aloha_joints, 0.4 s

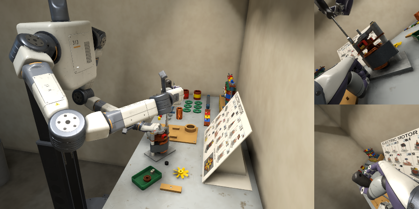R joints 50 33 -64 93 127 -35 15, 495 66 322, -52 84 -16, 85 52 -6, 26, tips 15 23 124, 24 64 126, 7 65 125, -10 43 56, -22 41 51. L joints -21 -4 -10 95 -12 1 4, 461 93 16, 63 -11 -77, -76 13 -64, 0, tips 21 -44 80, 17 -51 125, 6 -44 74, -10 -41 66, -22 -39 60. Torso joints 905. Base. Camera 668 -846 644, -22 89 -39, 97 24 -1
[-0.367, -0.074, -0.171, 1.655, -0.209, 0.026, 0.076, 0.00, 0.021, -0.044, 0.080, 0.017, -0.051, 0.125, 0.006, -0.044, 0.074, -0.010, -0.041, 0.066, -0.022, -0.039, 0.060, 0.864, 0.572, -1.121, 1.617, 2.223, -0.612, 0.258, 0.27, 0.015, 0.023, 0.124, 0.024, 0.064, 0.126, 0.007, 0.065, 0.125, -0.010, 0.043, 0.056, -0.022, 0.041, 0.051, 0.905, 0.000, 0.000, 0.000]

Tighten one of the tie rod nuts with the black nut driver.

[-0.348, -0.079, -0.165, 1.611, -0.211, 0.024, 0.074, 0.00, 0.021, -0.044, 0.080, 0.016, -0.052, 0.125, 0.006, -0.044, 0.074, -0.010, -0.041, 0.066, -0.022, -0.039, 0.059, 0.911, 0.525, -1.125, 1.514, 2.289, -0.752, 0.190, 0.11, 0.017, 0.048, 0.117, 0.021, 0.052, 0.121, 0.006, 0.053, 0.120, -0.010, 0.044, 0.056, -0.021, 0.041, 0.051, 0.904, 0.000, 0.000, 0.000]
